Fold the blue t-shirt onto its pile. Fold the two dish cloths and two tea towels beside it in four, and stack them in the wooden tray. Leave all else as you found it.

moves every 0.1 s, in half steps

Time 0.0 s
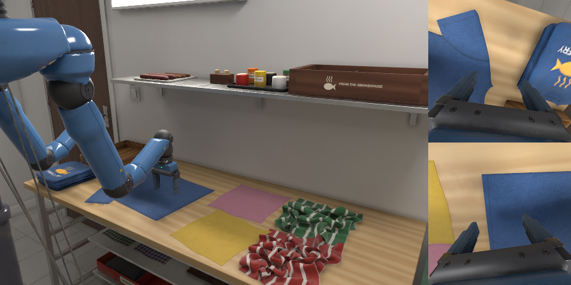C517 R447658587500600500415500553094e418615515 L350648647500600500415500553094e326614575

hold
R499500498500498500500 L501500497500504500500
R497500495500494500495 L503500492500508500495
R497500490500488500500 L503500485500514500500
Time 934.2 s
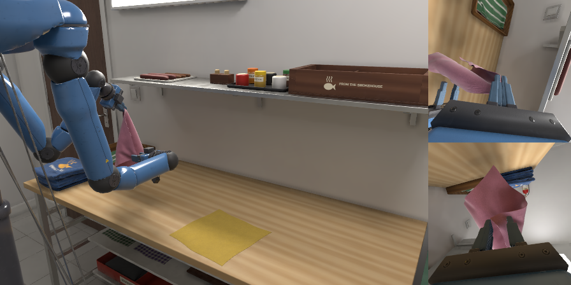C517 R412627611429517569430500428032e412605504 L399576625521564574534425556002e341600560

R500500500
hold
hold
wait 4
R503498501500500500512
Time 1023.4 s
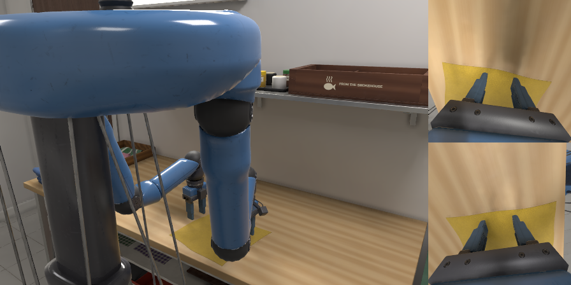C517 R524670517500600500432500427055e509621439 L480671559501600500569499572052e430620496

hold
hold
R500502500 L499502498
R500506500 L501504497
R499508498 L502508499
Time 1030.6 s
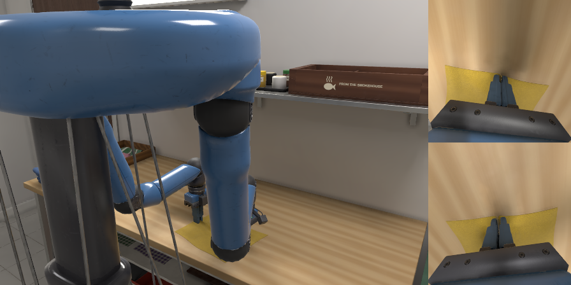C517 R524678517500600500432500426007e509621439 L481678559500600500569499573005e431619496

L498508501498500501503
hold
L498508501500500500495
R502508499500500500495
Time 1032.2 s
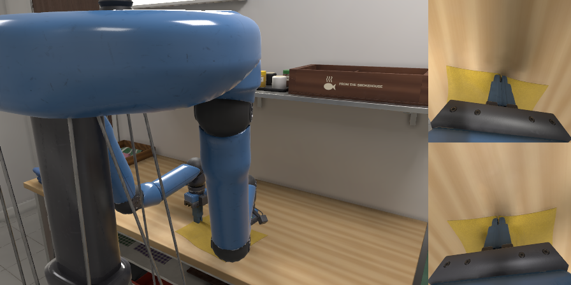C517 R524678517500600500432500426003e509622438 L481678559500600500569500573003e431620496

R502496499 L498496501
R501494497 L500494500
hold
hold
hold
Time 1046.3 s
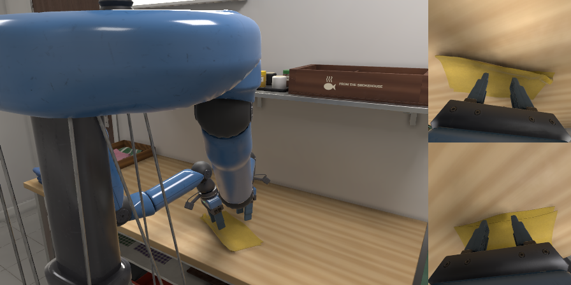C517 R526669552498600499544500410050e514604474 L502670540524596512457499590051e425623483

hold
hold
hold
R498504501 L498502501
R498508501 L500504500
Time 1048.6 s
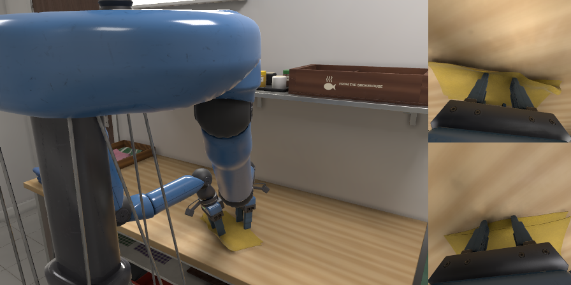C517 R526678552498600499544500410050e514604475 L502677540524596511457500590048e425623484

R500506500 L500508500
hold
hold
R500506500500500500496 L500508500500500500495
hold
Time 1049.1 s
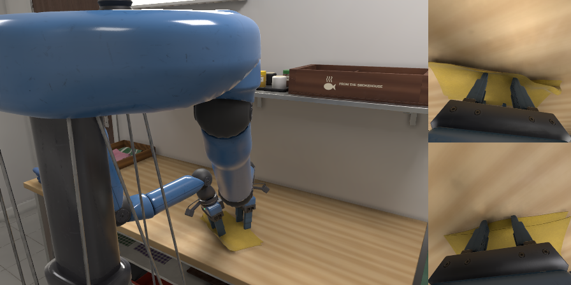C517 R526678552499600499544500410050e514603475 L502677540525596512457500590050e425623484

hold
hold
hold
hold
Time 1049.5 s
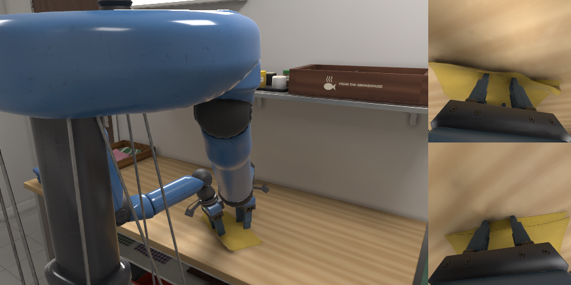C517 R526678552499600499544500410046e514603475 L502677540525596512457500590046e425623484

R500506500500500500494 L500508500498500501494
hold
hold
R499506498500500500495 L498506501500500500495
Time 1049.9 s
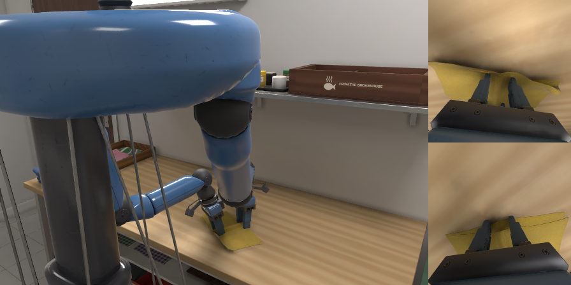C517 R526678552499600500544500410040e514604475 L502677540524596511457500591040e425623484

hold
hold
R500506500499500503495 L500508500500500500495
hold
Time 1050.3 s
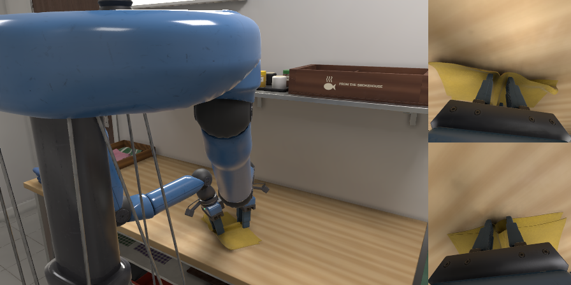C517 R526678552498600500544500410031e514604475 L502677540525596512458500591031e425623484

hold
L500508500498500501500
R499506498500500500495 L500508500498500501495
hold
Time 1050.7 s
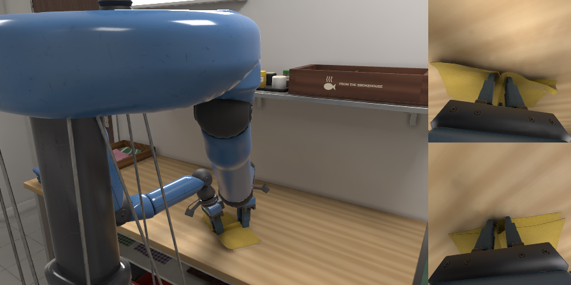C517 R526678552498600500544500410026e514604475 L502677540525596511458500591026e425623484

hold
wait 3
R500506500498500501494 L497508499500500500494
hold
hold
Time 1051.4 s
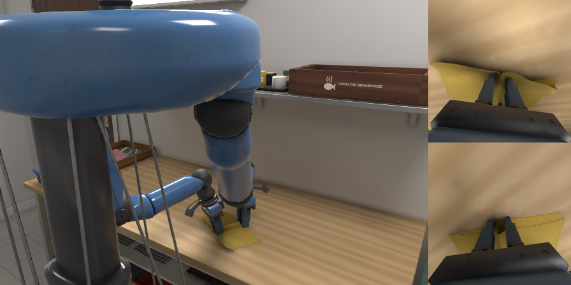C517 R526678552498600499544500410026e515603475 L502677540525596512458500591026e425623483

hold
hold
L500508500
R499506498500500500495 L500508500498500501495
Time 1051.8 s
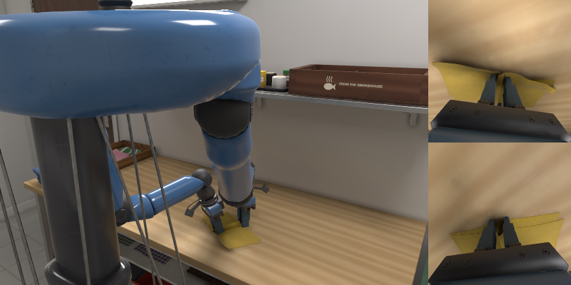C517 R526678552498600499544500410020e515603475 L502677540525596512458500591020e425623484

hold
hold
hold
R500506500500500500495 L498508501500500500494
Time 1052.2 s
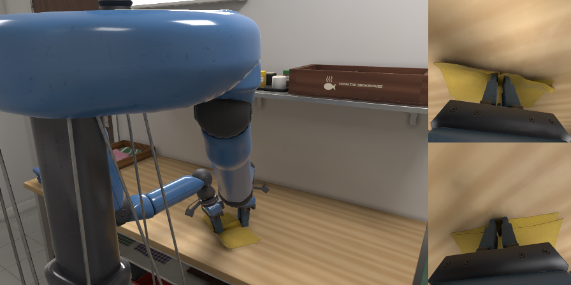C517 R526678552498600500544500410015e514604475 L502677540524596511458500591016e425623484

hold
hold
hold
R502506499498500501497 L499508498498500501495
hold
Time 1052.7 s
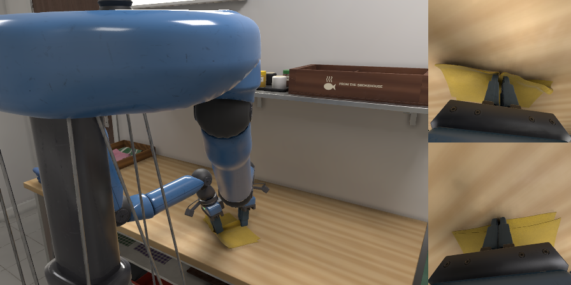C517 R526678552498600499544500410006e514603475 L502677540525596511458500591011e425623484

hold
hold
R501506497500500500495 L500508500500500500495
hold
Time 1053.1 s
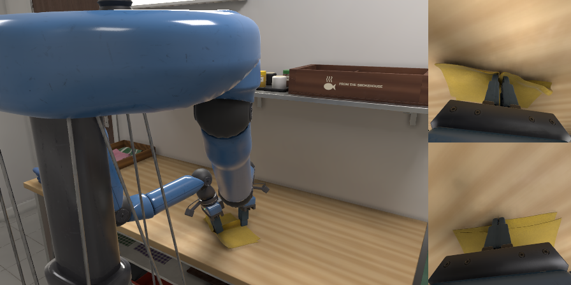C517 R526678552498600500544500410002e514603475 L502677540525596511458500591010e425623484

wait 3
L499506498
R502504499 L499504498
L500504500
R502502499 L500502500
R502500499
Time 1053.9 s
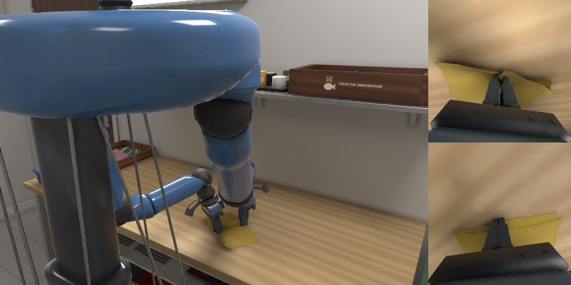C517 R526678552498600499544500410002e514604475 L502676540525596511458500591010e425623484

R502498499 L499500498
L499498498
R500496500 L499498498
R500492500 L499494498
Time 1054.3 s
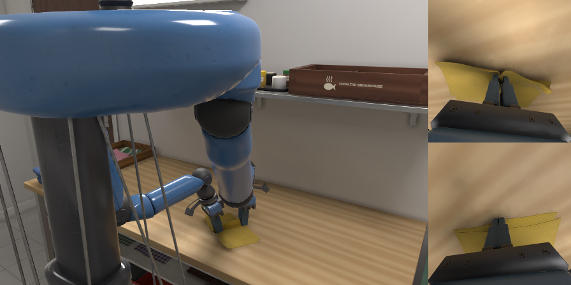C517 R526677552498600499544500410002e514604474 L502676540525596511458500591010e425623483

R500492500 L500494500
hold
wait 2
R500498500 L500498500
R500494500 L499494498
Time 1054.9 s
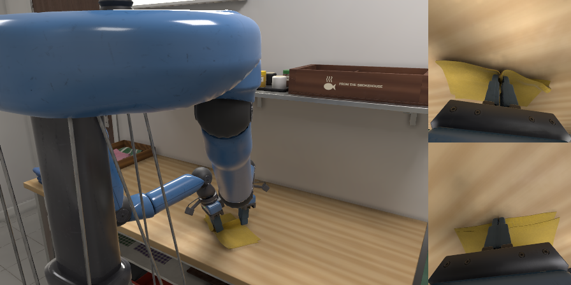C517 R526676552498600499544500410002e514604474 L502675540525596511458500591010e425623484

R500488500 L499490498
R499484498 L500488500
R499482498 L500484500
R500478500 L500478500
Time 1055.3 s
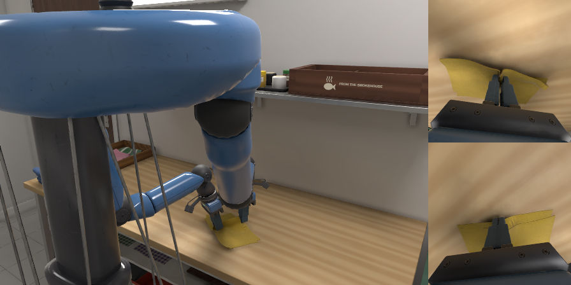C517 R526673552498600499544500410002e514605474 L502673540525596511458500591010e425623484

R500474500 L500474500
R500472500 L499474498
R500470500 L500474500
R499468498499500503500 L500472500
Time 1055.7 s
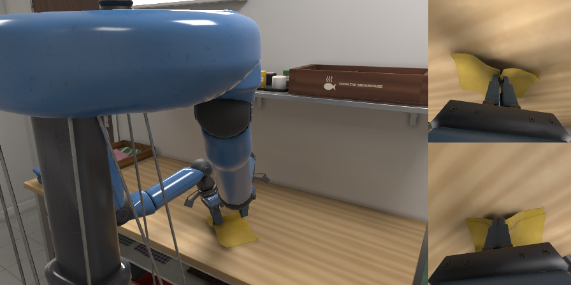C517 R526667552498600499544500410002e514605473 L502667540525596511458500591010e426623484

R501468497 L500468500
R502466499499502503500 L500468500
R501462502499504503500 L499464503503502501500
R501456502498504505500 L500458504503506501500
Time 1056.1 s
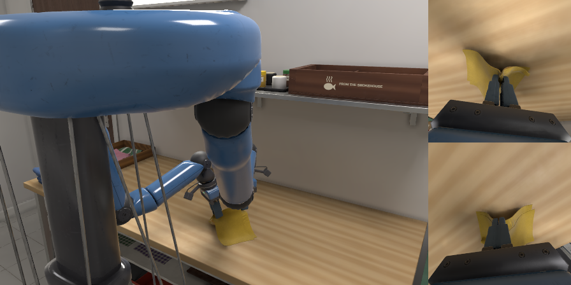C517 R526659552496600499543501410002e515604474 L502659540525596512458499591010e427622485

R503454501498506505500 L501456506501508502500
R504454500498508505500 L502458508501508502500
R505458502499508507500 L502462508500508500500
R505464502501510506500 L503464510502510499500
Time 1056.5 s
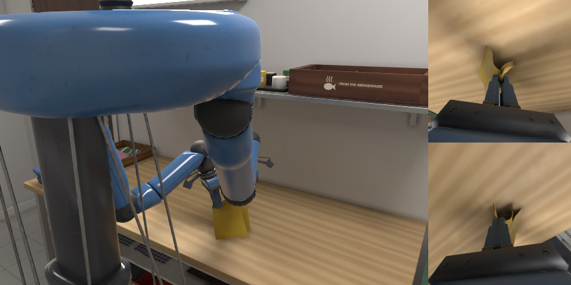C517 R527649552491600498538502407002e517603475 L502650542525596511464499593010e430621488

R505472502502512504500 L502472513503510501500
R506478504503512501500 L503476514504512503500
R508480507503514501500 L504478521504514503500
R510480511505516502500 L504482527505516502500
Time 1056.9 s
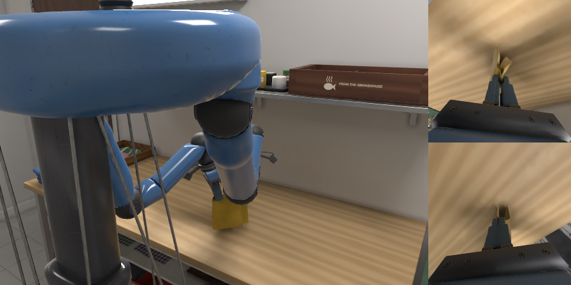C517 R528644553490599501529504404002e518602476 L503644545525596511473496596010e433620491

R511482513508520503500 L506482530508520503500
R512484514508522503500 L508484534509522504500
R511484517510522502500 L510484538510522502500
R512484519512524501500 L509484540510522502500
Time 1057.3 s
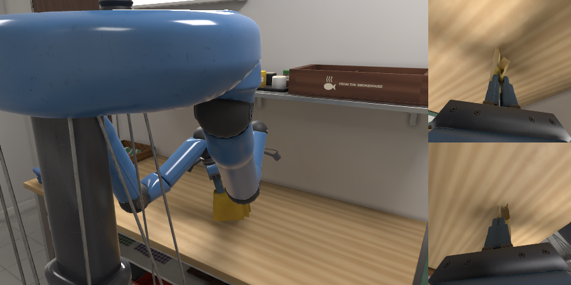C517 R531640556489599509513511401002e519602476 L504641553525596513489489599010e437618496

R513488521511526499500 L510486542510524502500
R512488523511526499500 L512488546512524501500
R510490524512526501500 L513490547512524501500
R510492524512526501500 L514490546512524501500
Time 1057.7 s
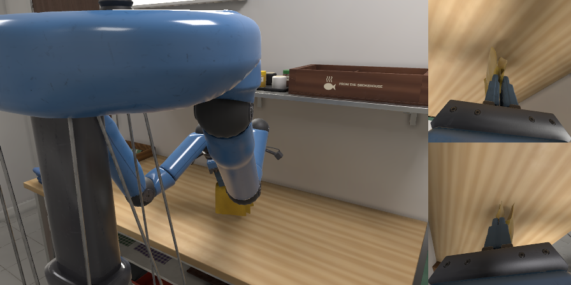C517 R533637561491598519493519402002e520602475 L507638563526595516508481598010e440615502

R512492523511524499500 L514492546512524501500
R512494523510524497500 L513494545511524499500
R508494525510524497500 L516494546510524497500
R508496525510524497500 L515494548512522496500
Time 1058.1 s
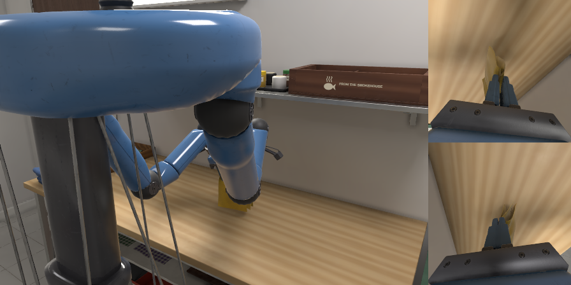C517 R536636567497596528475526407002e519602476 L511637574530594518526473593009e443612508

R510496529511524495500 L515494548512522496500
R509496531511524495500 L518494549510522497500
R509494531509524496500 L519496551510524497500
R510496533508524494500 L521496555512524496500
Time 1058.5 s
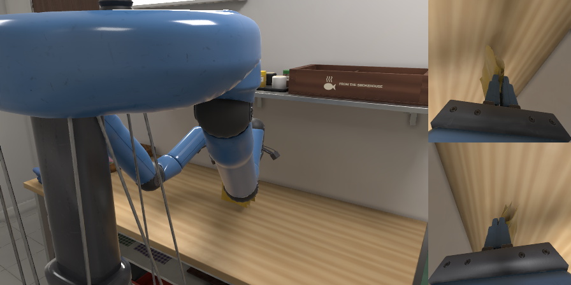C517 R538635573506594535460534415002e518601478 L515636585535591520542466584009e446608514

R509498536510524493500 L522496556511524495500
R508496538510524493500 L522496556510524493500
R511496539507526492500 L522496558510522493500
R509498540507526492500 L522496558511524495500
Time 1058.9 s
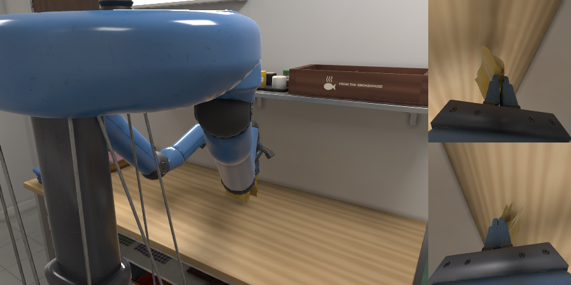C517 R540635582519591538446542427002e516596482 L520635598543588519554458572009e449601523

R508498543509526491500 L525496559510524493500
R510498542509526491500 L525496559507524492500
R508496538507522492500 L522498554508522494500
R505496533505518493500 L518498545506516495500
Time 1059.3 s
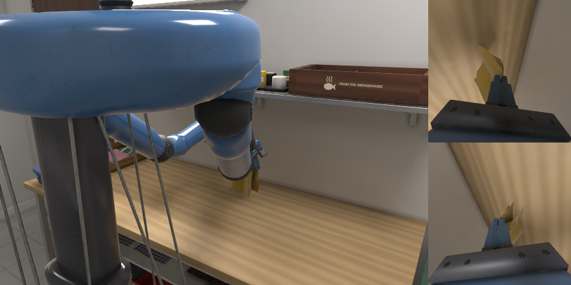C517 R542635591532587538437549440002e514588490 L525635611551585516565450558004e452590534

R504498525504514494500 L516498532504512496500
R504498516502510495500 L511496521504508496500
R502498508501506497500 L503498510
L501498502500502500500
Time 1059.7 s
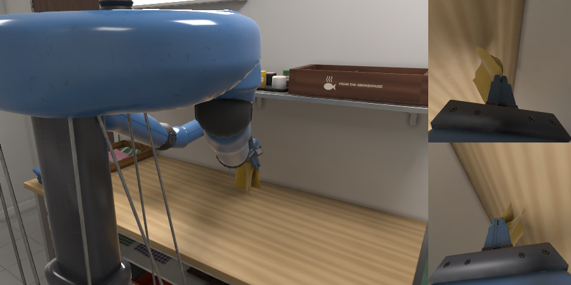C517 R543635596538585537434552446002e513582494 L527635616554583515567447552004e454582539

hold
L500498500
hold
hold
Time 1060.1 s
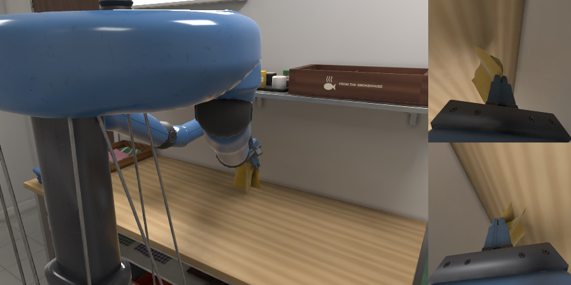C517 R543634596538585537434553446002e513582494 L528635616554583514567447552004e454581540

hold
hold
hold
hold
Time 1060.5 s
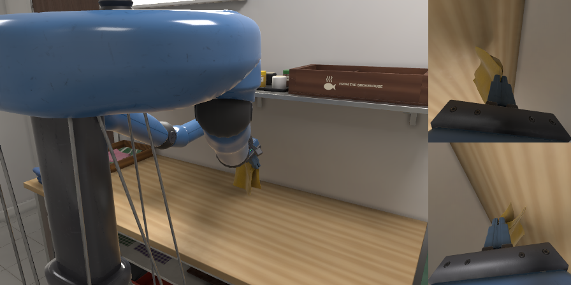C517 R543634596538585537434553446002e513582494 L527635616554583514567447552004e454581540

hold
hold
hold
hold
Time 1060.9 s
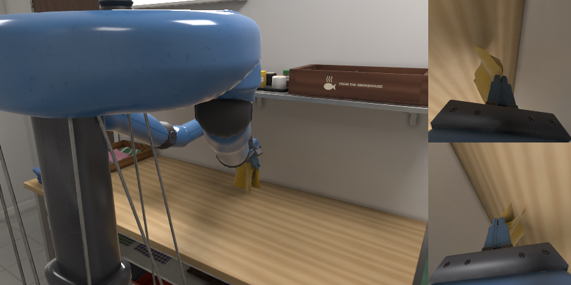C517 R543634596538585537434552446002e513582494 L528635616554583514567447552004e454581540

hold
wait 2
B500502499
B499507498
B498513497
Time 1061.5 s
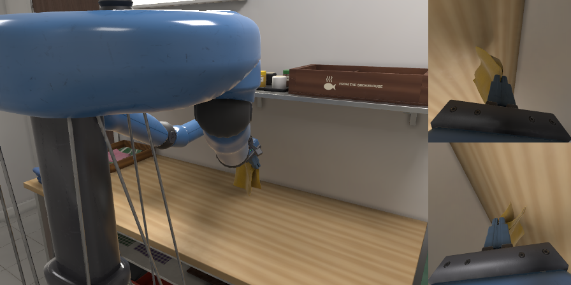C517 R543634596538585537434552447002e512582495 L527635616554583514567448552004e453581540

B497519496
B497524494
B496528493
B496533492
